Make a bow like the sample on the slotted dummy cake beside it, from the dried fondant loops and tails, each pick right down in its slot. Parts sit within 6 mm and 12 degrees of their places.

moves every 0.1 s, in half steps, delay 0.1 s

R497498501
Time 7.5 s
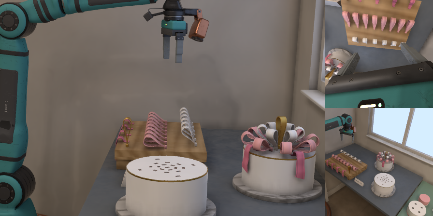C511 R509547698500600500468500595110

B496497500
B485489500
B472479500
B462471500
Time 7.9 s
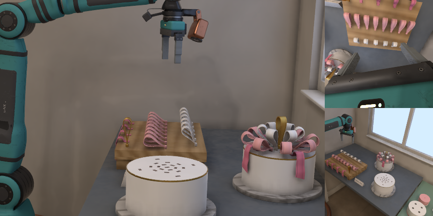C511 R506547693500600500468500595110

B460469499
B465473499
B476482500
hold
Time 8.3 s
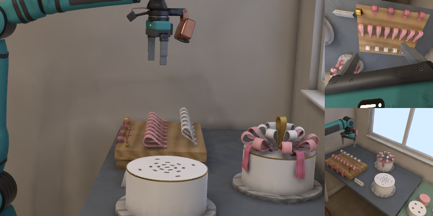C511 R495547677500600500468500595110

hold
hold
hold
hold
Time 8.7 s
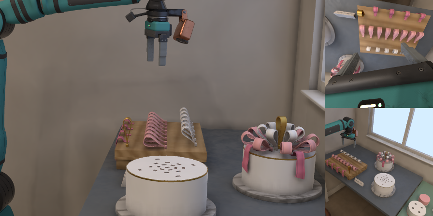C511 R496547678500600500468500595110

hold
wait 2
E511497
E531491
E551485
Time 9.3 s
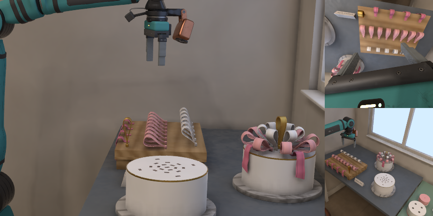C511 R496547678500600500468500595110

E556484
E541488
hold
hold
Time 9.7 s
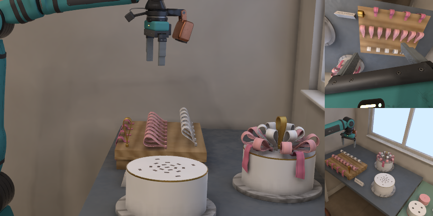C511 R496547678500600500468500595110

hold
hold
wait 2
R476498496501504498460
R453498490501506496460
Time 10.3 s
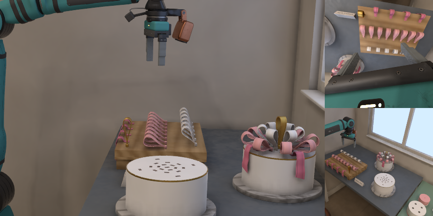C511 R495547678500600500468500595108

R417498483503512492460
R394508476503514490460
R391544475501518490466
R403584477501520488500
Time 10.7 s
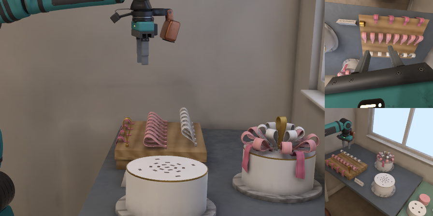C511 R481549674504600502475500597033

R430622484501522488500
R451642489503522486500
R471652494502524488500
R481656495502522488500
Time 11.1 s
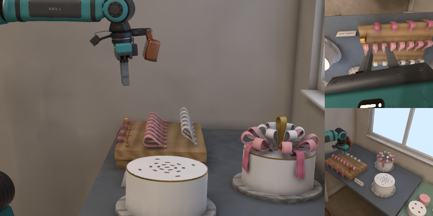C511 R471573672512599502489499599033

R488648496500522488500
R492632497499518488500
R494606500499516490500
R498580500500512492500
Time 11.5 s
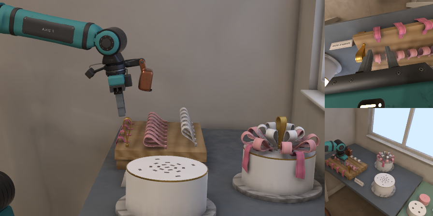C511 R470595671518598500499500600033

R498548500
hold
hold
hold
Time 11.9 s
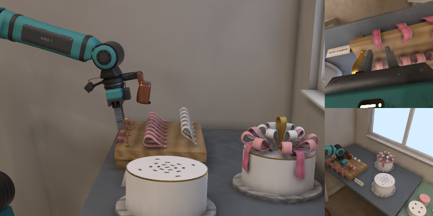C511 R470599671519598500502500600033

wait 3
R496496500
hold
hold
R498522500
R498546500
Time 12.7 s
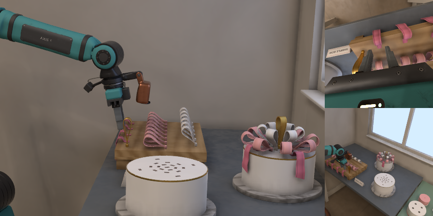C511 R470599671520598500501500600033

R498560500
R498554500
R498536500
hold
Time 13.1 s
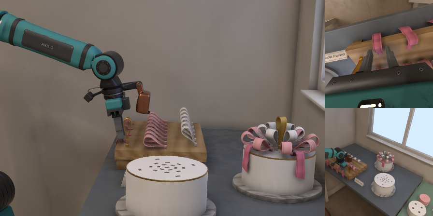C511 R470608671519598500501500600033

hold
hold
hold
R498498500500500500497
hold
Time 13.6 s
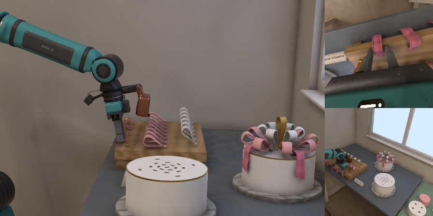C511 R470609671519598500501500600030

R498498500500500500497
hold
R498498500500500500497
hold
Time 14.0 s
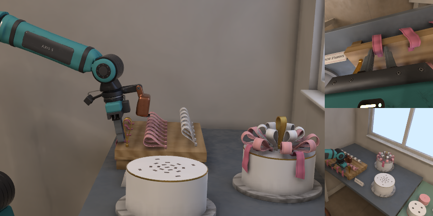C511 R470609671519598500501500600024

R498498500500500500497
hold
R498498500500500500497
hold
R498486500500500500497
R496462500500500498497
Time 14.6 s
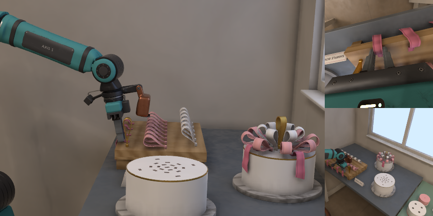C511 R470609671519598500501500600021

R494436500500500498497
R492412500500500498497
R494390498500506500500
R496368496500514500497
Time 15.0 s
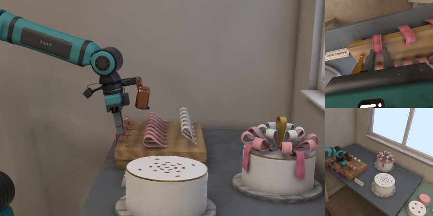C511 R469597671520598500502500600020

R510354478500538502500
R528356447500568502500
R551374409500594502500
R569404378500610502500
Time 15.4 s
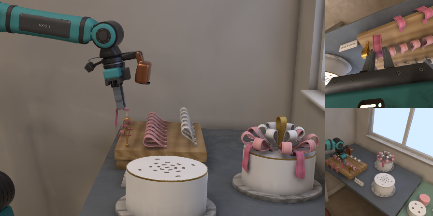C511 R472577667519598496524500597020

R580432358501616502500
R586456346501618502500
R589472340501618502500
R590484339501618501500
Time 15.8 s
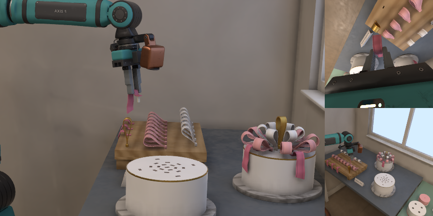C511 R484566645512598487577499564020

R590492341502618501500
R590498341502618501500
R590502343500618500500
R590506344500618500500
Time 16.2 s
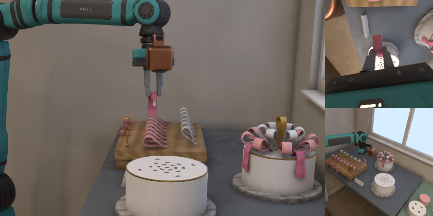C511 R499564620501599484600499504020

R591510346500618500500
R590516346502618500500
R587528353502614499500
R582540363502608499500
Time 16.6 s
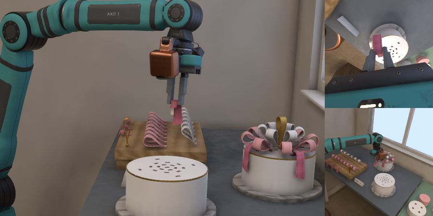C511 R514566595492599488582500442020

R567550387500594500500
R548554419500576500500
R527546453498552499500
R510528481
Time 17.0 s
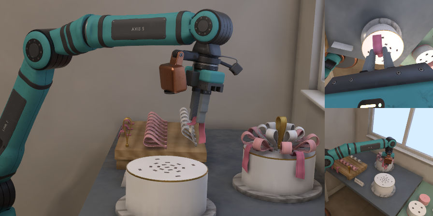C511 R525574578487599494543500410020

hold
R498502499500504500500
hold
hold
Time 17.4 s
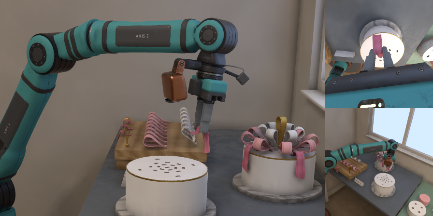C511 R526576576487599495535500406020

R497498501
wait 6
R497496503
hold
hold
R497520501
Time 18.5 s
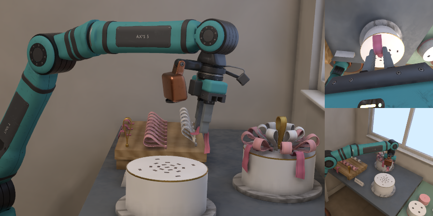C511 R525577576487599495535500406020

R499544502
R499566502
R499570502
R497560501
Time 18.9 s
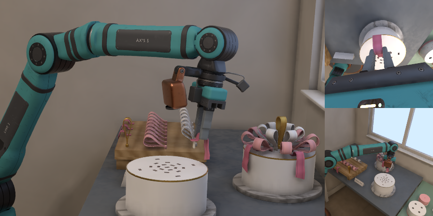C511 R526584576487599495535500406020

R497546501
R497534501
R497528501
R497526501
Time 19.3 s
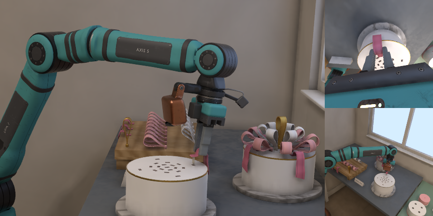C511 R526592576487599495535500406020

R497524501
R497516501
hold
hold
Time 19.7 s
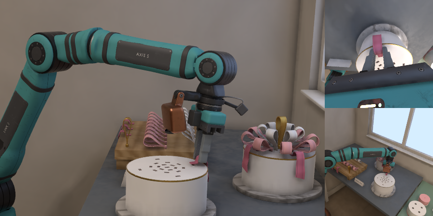C511 R526596576487599495535500406020

hold
R497496501501500498513
hold
hold
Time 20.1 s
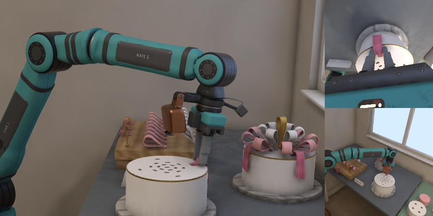C511 R526596576487599495535500406033

hold
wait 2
R497472501
R496446505500496500500
R487414525500476500500
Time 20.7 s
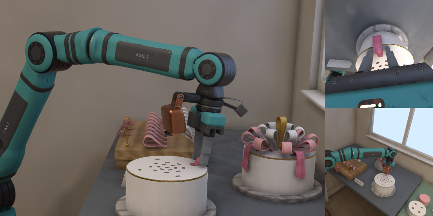C511 R526595576487599495535500406033

R473402554500452500500
R454414593501428498500
R439438624501412498500
R428464646502404497500
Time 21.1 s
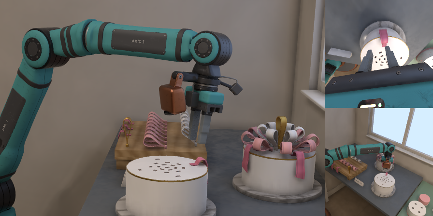C511 R522581585489599492558500419033

R423482654501402498500
R423492658503400497500
R423496659502400499500
R423496658504400498500
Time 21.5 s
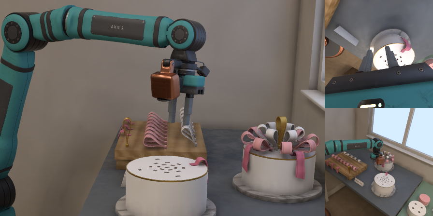C511 R508578613496599489595500468033

R423496659504402499500
R423498659504402499500
R422500660504402502500
R422502660504402502500
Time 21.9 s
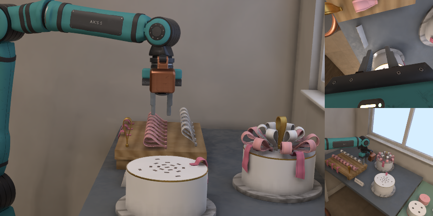C511 R498578635502599490599500515033

R423506659504400501500
R423512659504400501500
R422518660504400502500
R422528657503402502500
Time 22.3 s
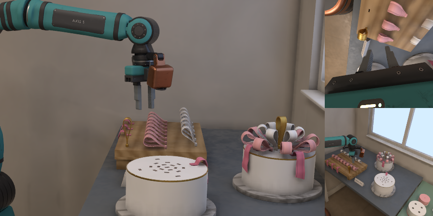C511 R486580661506600493576500565033

R424542653503402503500
R433560636502408503500
R444574616502414503500
R461578580503430503500
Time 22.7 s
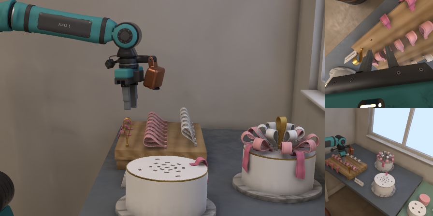C511 R474587684506600497531501595033

R475570548502446501500
R489548522502468502500
hold
R498506502
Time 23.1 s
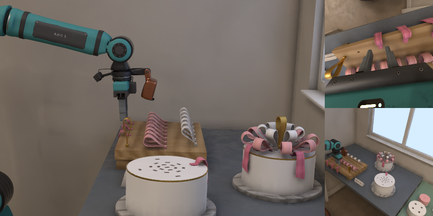C511 R470598693506600499502501600033

hold
hold
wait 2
R500498498
hold
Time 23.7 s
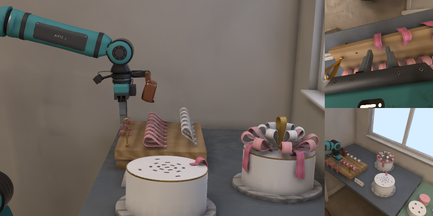C511 R470599693506600500501500600033

hold
hold
hold
R498524500
R498548500
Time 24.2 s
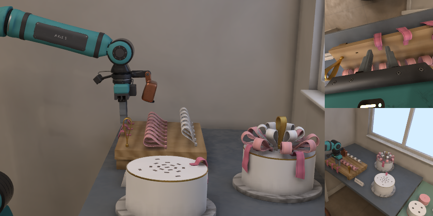C511 R471599692506600500501500600033

R498562500
R500556500
R498536500
R498518500
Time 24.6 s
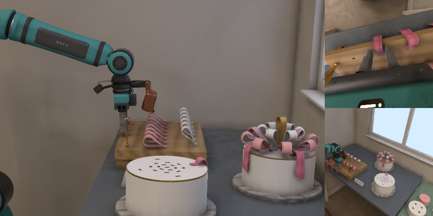C511 R471609692505600500501500600033

hold
hold
hold
R498498500500500498497
hold
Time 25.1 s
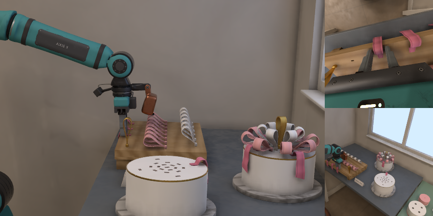C511 R471610693506600500501500600031

R498498500500500500497
R498498500500500500497
R498498500500500500497
R498498500500500500497
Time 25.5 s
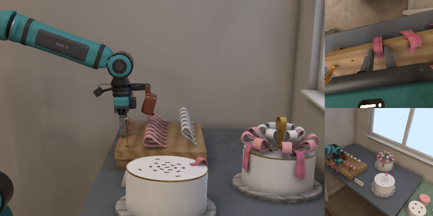C511 R471610693506600500501500600025

R498498500500500500497
R498498500500500500497
R498498500500500500497
hold
R498484500500500500497
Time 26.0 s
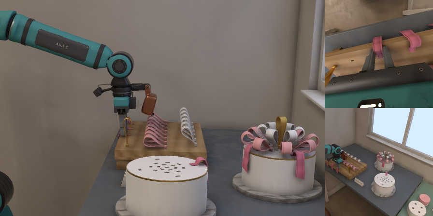C511 R471610693506600500501500600021

R496462500500500500497
R494436500500500500497
R492414500500500500497
R494394496500504500500
